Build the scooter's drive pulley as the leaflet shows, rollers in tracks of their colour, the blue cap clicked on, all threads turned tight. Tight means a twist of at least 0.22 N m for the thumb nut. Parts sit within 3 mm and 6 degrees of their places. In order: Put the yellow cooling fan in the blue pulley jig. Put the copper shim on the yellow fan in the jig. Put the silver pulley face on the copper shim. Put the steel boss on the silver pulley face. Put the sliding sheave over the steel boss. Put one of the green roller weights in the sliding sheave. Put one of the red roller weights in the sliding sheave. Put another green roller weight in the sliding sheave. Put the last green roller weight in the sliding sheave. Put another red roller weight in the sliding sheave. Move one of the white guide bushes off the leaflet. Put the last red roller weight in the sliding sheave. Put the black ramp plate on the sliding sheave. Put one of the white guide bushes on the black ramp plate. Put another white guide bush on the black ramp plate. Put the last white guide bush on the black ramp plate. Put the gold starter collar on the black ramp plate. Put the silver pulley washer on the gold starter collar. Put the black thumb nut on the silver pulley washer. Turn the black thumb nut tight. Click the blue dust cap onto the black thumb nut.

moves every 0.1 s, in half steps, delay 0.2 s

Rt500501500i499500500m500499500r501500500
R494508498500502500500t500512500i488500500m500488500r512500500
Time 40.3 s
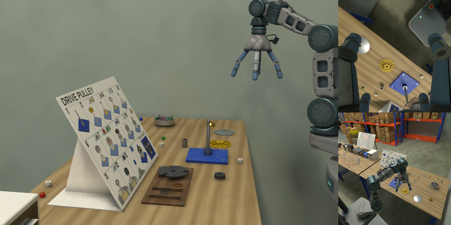C512 R589542656500600500473500404160t500407658i593500658m500593658r407500658e640505612

R484522497500504500500
R468538494500508500500t500511499i489500499m500489499r511500499
R458554493500510500500t500511499i490500499m500490499r510500499
R452564491500512500500t500512500i489500500m500489500r511500500
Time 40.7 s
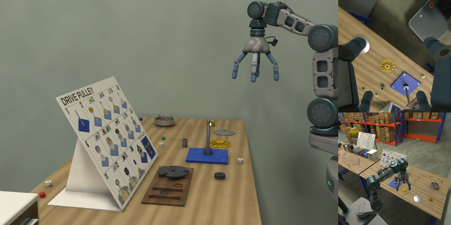C512 R586547656500600500470500404143t500419658i581500658m500581658r419500658e638505612

R450566491500514500500t500512500i488500500m500488500r512500500
R452566491500514500500t500513500i488500500m500488500r512500500
R452568491502514501500t500505500i488500500m500488500r512500500
R454568492501512503500t500505500i495500500m500495500r505500500
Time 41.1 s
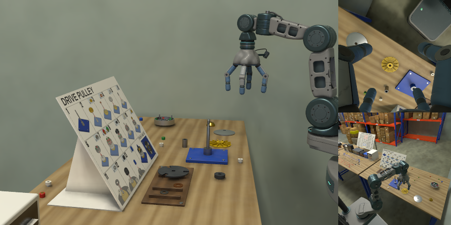C512 R576561654501600500461500408114t500435657i568500658m500568658r432500658e633506612

R454568492502512501500t500503500i495500500m500495500r505500500
R456568493500514500500t500506500i493500500m500493500r507500500
R456568493499514502500t500501500i498500500m500498500r502500500
R458570493499514502500
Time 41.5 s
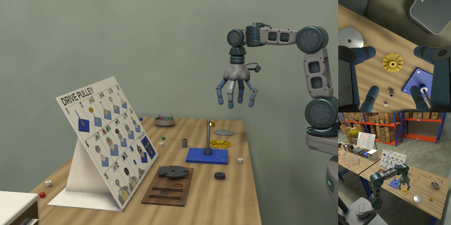C512 R566575652501600500453500412100t500440657i560500658m500560658r440500658e626507613

R462570494501512503500
R464574493502512501500
R468574494502514501500
R476566497500512500500
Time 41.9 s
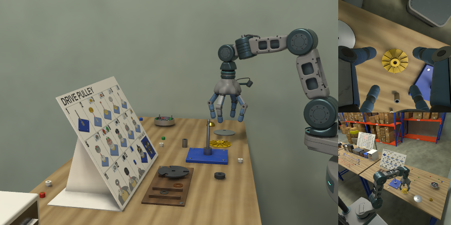C512 R558590651500600500445500417100t500440657i560500658m500560658r440500658e618509615

R486550498499508502500
R494530498
hold
hold
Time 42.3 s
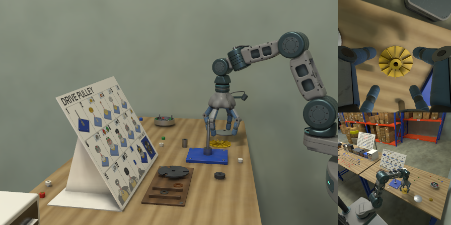C512 R554601651500600500439500421100t500440657i560500658m500560658r440500658e613512617

hold
hold
hold
R501506498
R499510497
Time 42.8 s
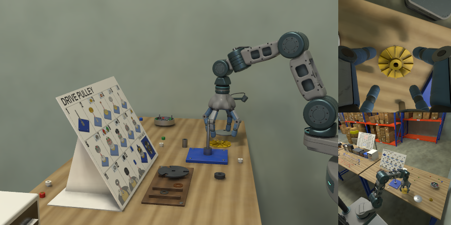C512 R554601651500600500439500420100t500440657i560500658m500560658r440500658e613512617

R497512497
R497510497
R497510497
R499510497
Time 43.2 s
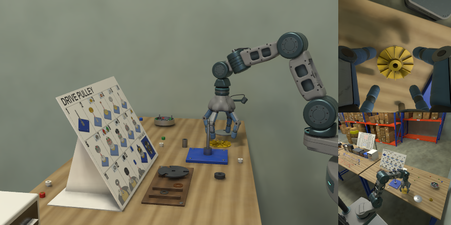C512 R554604650500600500439500420100t500440657i560500658m500560658r440500658e612512617

R499512497
R498512499
R498512499
R500512500
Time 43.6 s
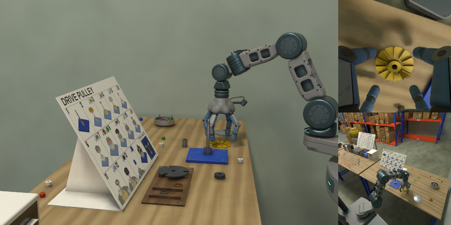C512 R553606650500600500439500420100t500440657i560500658m500560658r440500658e611512617

R500512500
R500512500
R500512500
R500510500
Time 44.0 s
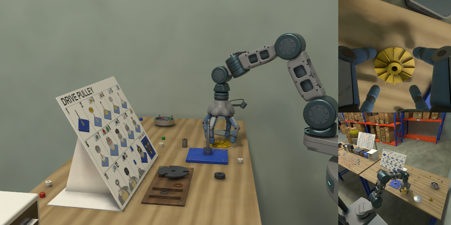C512 R553609650500600500439500420100t500440657i560500658m500560658r440500658e610513618

R500510500
R500512500
R500512500
R500512500
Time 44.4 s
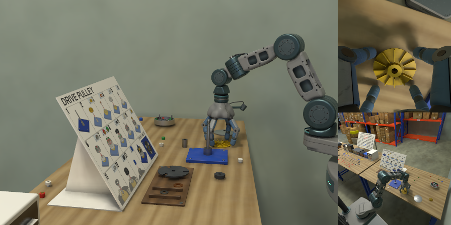C512 R553611650500600500439500420100t500440657i560500658m500560658r440500658e609513618

R500512500
R500500500
hold
hold
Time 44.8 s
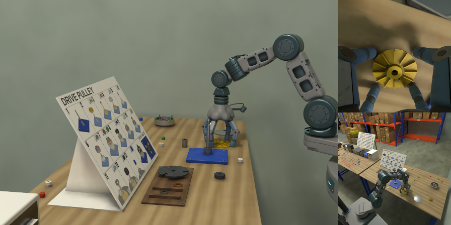C512 R553612650500600500439500420101t500440657i560500657m500560658r440500657e609514618

hold
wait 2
Rt500505500i495500500m500495500r505500500
hold
Rt500505500i495500500m500495500
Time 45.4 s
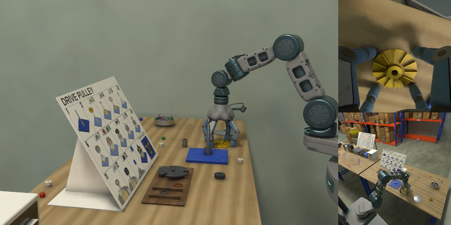C512 R553612650500600500439500420099t500441657i559500658m500559658r440500658e609514618

Rt500505500i495500500m500495500r505500500
Rt500505500i495500500m500495500r505500500
Rt500505500i495500500m500495500r505500500
Rt500505500i495500500m500495500r505500500
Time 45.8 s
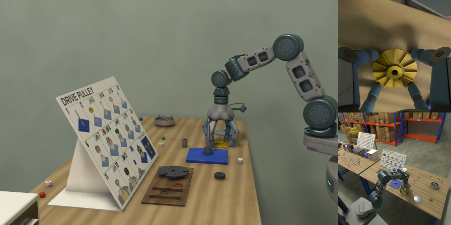C512 R553612650500600500439500420086t500448657i553500658m500553658r446500658e609514618

Rt500505500i495500500m500495500r505500500
Rt500505500i495500500m500495500r505500500
Rt500505500i499500500m500495500r505500500
Rt500505500i501500500m500495500r505500500
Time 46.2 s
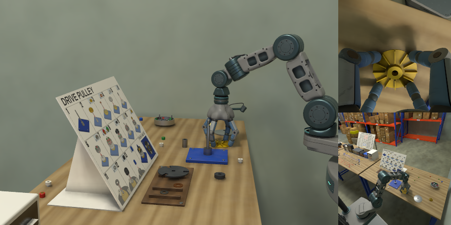C512 R553612650500600500439500420076t500453657i549500658m500548658r451500658e609514618

R500502500t500505500m500494500r505500500
Rt500505500r505500500
Rt500505500m500494500r505500500
Rt500501500m500494500r505500500
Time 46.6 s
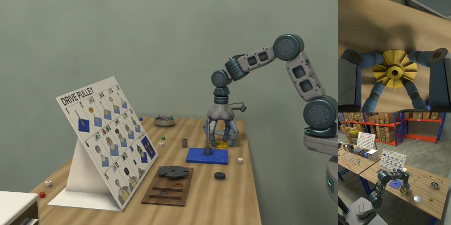C512 R553612650500600500439500420067t500458658i549500658m500544658r456500658e609514618

Rm500494500r505500500
Rm500499500r502500500
Rt500507498i491500498m500491497r508500497
Rt500512496i483500496m500483494r517500494
Rt500517495i477500494m500475492r524500492
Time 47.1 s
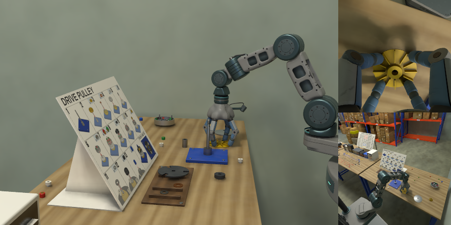C512 R553612650499600500439500420065t500458658i548500657m500542658r459500658e609514618

hold
R503496499
R503488499
R500470500
R497456501
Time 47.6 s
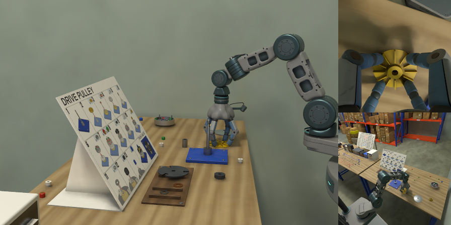C512 R554611649500600500439500420065t500458657i543500657m500542658r459500658e610513618

R498466499
hold
hold
hold
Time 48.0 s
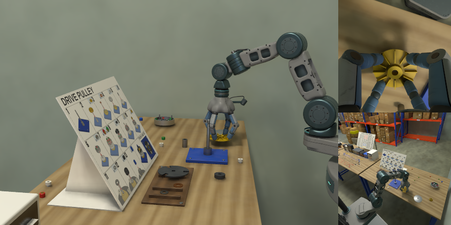C512 R553605649500600500439500420065t500458657i543500657m500542658r459500658e612512617

hold
R495476494500508500500
R490452486500518500500
R474428469500530500500
R460418452501540498500
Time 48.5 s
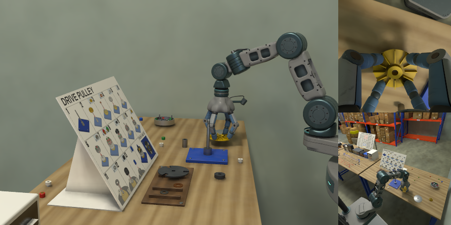C512 R553601649500600500436500423065t500458657i543500657m500542658r459500658e612511615

R448416438501544498500
R445420433500544500500
R442426430500544500500
R440434429500544500500
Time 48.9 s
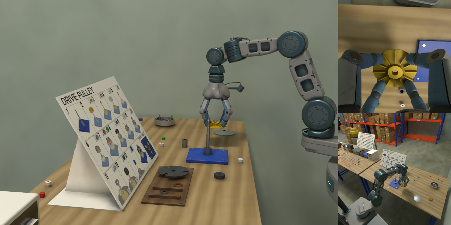C512 R544585638500600500417500444065t500458657i543500657m500542658r459500658e608511608

R445450435500538500500
R454466446500530500500
R460474452498526499500
R465488458500524500500
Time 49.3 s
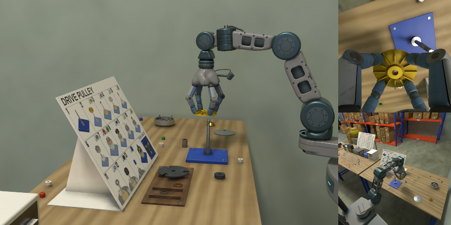C512 R533572625500600500405500470065t500458657i543500657m500542658r459500658e600513601

R469508465500522500500e478518510
R480516477500516500500e490518532
Re494510527
hold
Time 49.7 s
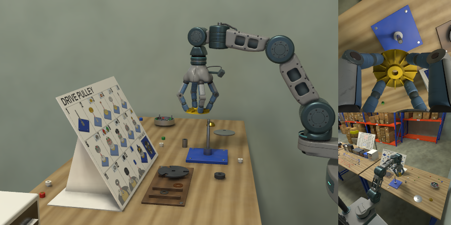C512 R525571616500600500401500487065t500458657i543500657m500542658r459500658e595516601

hold
hold
hold
hold
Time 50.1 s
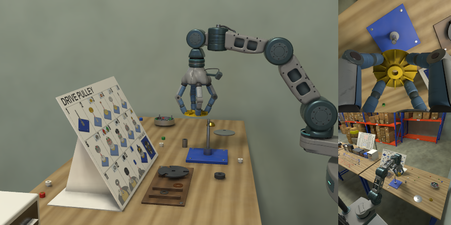C512 R525572616500600500401500488065t500458657i543500657m500542658r459500658e595516602

R527500479e528468463
R554502462502500501500e557454457
R559500453502500501500
R546502472
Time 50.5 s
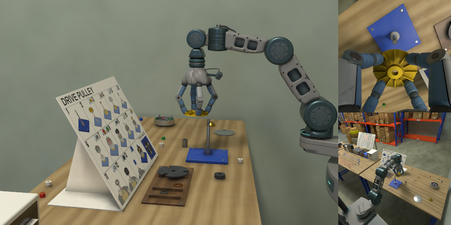C512 R528572614500600500401500489065t500458657i543500657m500542658r459500658e601511597

R526504485
R510504487
R504502495
hold
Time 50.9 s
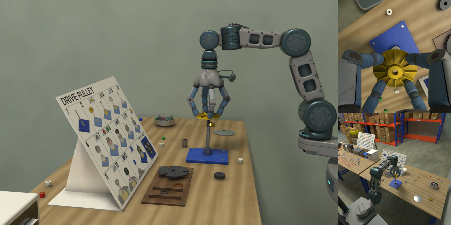C512 R536573608500600501401500488065t500458657i543500657m500542658r459500658e608508596

hold
hold
R500502500
R498506499498500499500
R498510499
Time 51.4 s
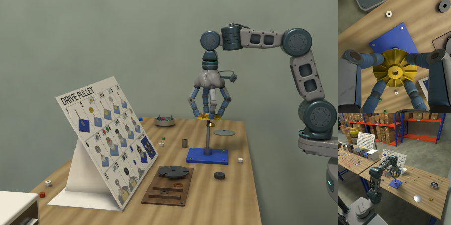C512 R537573607500600501401500488065t500458657i543500657m500542658r459500658e608508596

R499510502
R500512500
R500512500
R500512500
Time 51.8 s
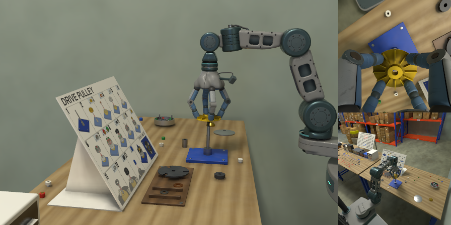C512 R536575607500600500401500488065t500458657i543500657m500542658r459500658e607509596

R500510500
R502510501
R500512500
R500512500
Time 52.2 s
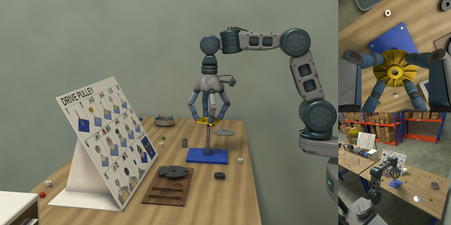C512 R536577607500600500401500488065t500458657i543500657m500542658r459500658e607509596

R500512500
R500510500
R500512500
R500512500
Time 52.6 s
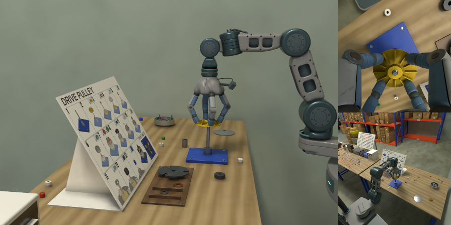C512 R536580607500600500401500488065t500458657i543500657m500542658r459500658e607509596

R502512501
R502508501
R500504500
hold
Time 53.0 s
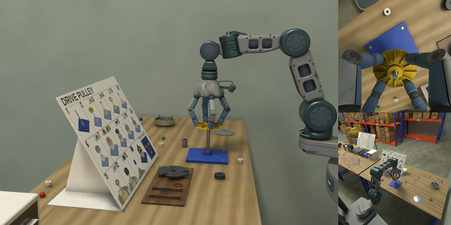C512 R536582607500600500401500488065t500458657i543500657m500542658r459500658e607509597

hold
R500530500
R500560500
R499574502
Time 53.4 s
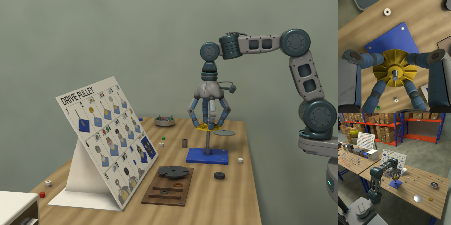C512 R536585607500600500401500488065t500458657i543500657m500542658r459500658e607509597

R499570502
R500558500
R500542500
R500522500
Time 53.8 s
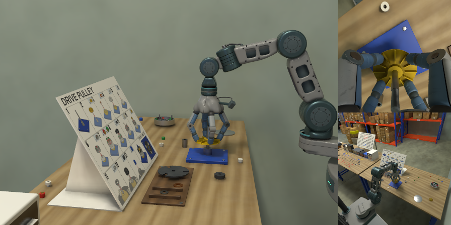C512 R536599607501600500401501488065t500458657i543500657m500542658r459500658e603510597

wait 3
Rt500515496i484500496m500478493r521500493
Rt500505498i493500499m500490497r509500497
Rt500495500i504500501m500504499r495500500
Rt500491500i508500501m500509500r490500500
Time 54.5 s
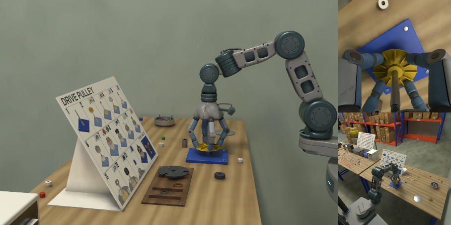C512 R536602607500600500401500488065t500458657i543500657m500542658r459500658e603511598

Rt500490501i509500501m500511500r488500500
Rt500494500i506500500m500507500r492500500
Rt500498500i502500500r497500500
hold
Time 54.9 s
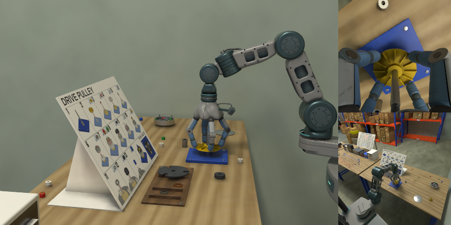C512 R536602607500600500401500489084t500448658i551500658m500551658r449500657e603511598

R500498500
R500492500
R500470500
R500436500
R500412500
